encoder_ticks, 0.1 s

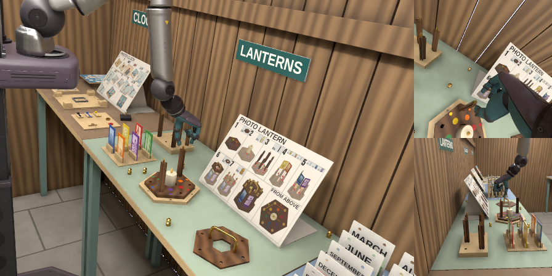R joints 20 59 -5 112 -37 -34 16, 509 -121 168, 5 3 -100, 100 3 5, 21, tips 15 22 124, 15 72 126, 6 43 74, -10 40 66, -21 39 60. Torso joints 975. Base. Camera -48 -1111 646, 51 78 -37, 86 -48 16
2275,2714,1994,3326,1629,1658,2234,21,15,22,124,15,72,126,6,43,74,-10,40,66,-21,39,60,975,0,0,2048

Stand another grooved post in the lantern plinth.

2287,2607,2042,3350,1537,1744,2288,21,15,21,124,15,71,126,6,43,74,-10,40,66,-21,39,60,975,0,0,2048
